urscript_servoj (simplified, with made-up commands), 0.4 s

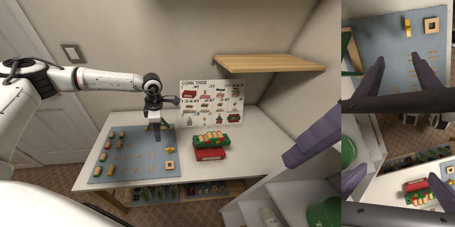R joints 136 51 -95 118 -50 102 -109, 310 -200 384, 0 0 -100, 0 100 0, 128. L joints 99 45 -106 103 -86 79 -8, 459 208 135, 0 0 -100, -91 -42 0, 57. Torso joints 372. Base. Head 20 41. Camera 149 29 569, 71 26 -66, 35 -94 0
right: servoj([2.3675, 0.8886, -1.6658, 2.0660, -0.8714, 1.7845, -1.9100])
right: rq_move(0)
left: servoj([1.7278, 0.7833, -1.8457, 1.8006, -1.4959, 1.3831, -0.1437])
left: rq_move(141)
set_torso([0.372])
set_base([0.000, 0.000, 0.0000])
set_head([0.3537, 0.7142])

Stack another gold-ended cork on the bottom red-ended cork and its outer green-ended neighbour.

right: servoj([2.3639, 0.8908, -1.6685, 2.0742, -0.8767, 1.7788, -1.9077])
left: servoj([1.7111, 1.0671, -1.9072, 1.8935, -1.5704, 1.3515, -0.3233])
set_torso([0.375])
set_base([0.000, 0.000, -0.0002])
